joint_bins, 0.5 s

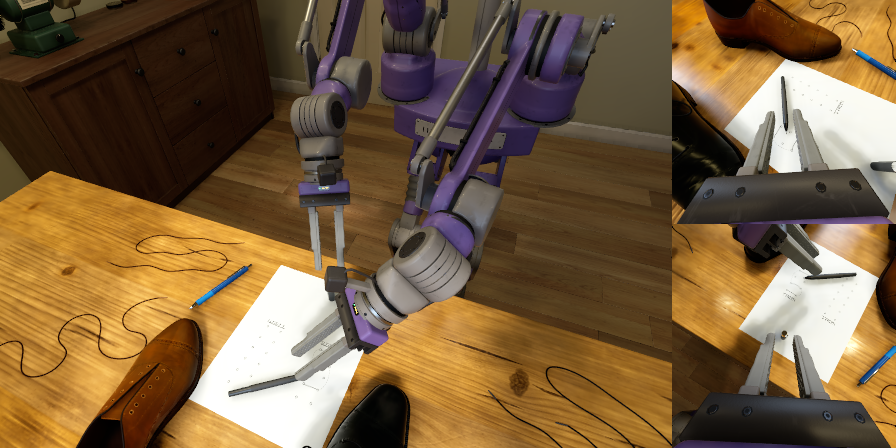R joints -1 30 126 17 53 148, 602 -108 79, 49 24 -84, 44 -90 0, 26. L joints -9 65 103 40 51 119, 767 -76 53, 45 -59 -67, -80 -60 0, 26. Torso joints 280. Camera 975 98 575, -64 -33 -69, -41 91 -5

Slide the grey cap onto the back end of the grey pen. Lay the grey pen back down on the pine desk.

126 150 140 126 127 131 83 125 154 122 129 127 129 83 128
